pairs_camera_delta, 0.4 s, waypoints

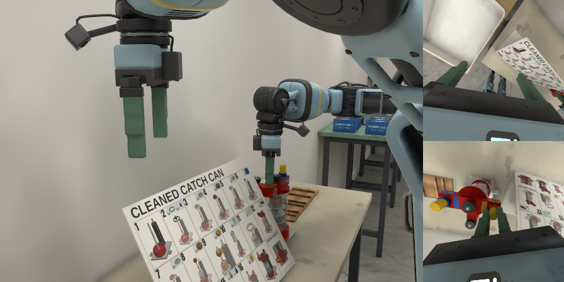R 156 98 1018, 1 98 22, -10 22 -97, 17. L -84 -5 513, 1 98 21, 10 -21 97, 110. Base. Camera 515, -2 -98 -21

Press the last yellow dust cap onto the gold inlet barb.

R: position x=+0 y=+0 z=+0 rotation rx=+0.0 ry=-0.1 rz=-0.3 grip=+13 | L: position x=-1 y=-1 z=+0 | base forward=+0 left=+0 turn_left=+0.0
